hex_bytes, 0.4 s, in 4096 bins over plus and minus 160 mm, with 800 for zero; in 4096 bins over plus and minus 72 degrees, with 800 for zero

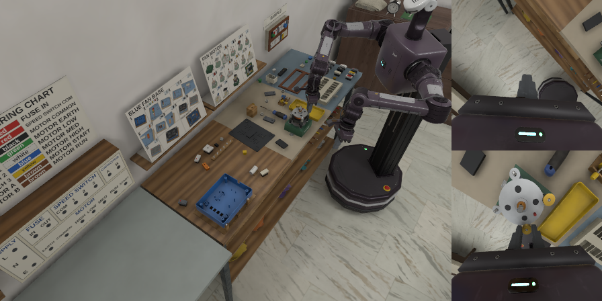R 405 1294 1413, 0 100 0, -1 0 100, 19. L 459 1203 1040, -19 98 -9, -4 8 100, 0. Base. Camera 1440, -5 76 65, 100 6 0

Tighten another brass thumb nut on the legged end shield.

7F5805808800800800B18804805800800800800FFF800800800
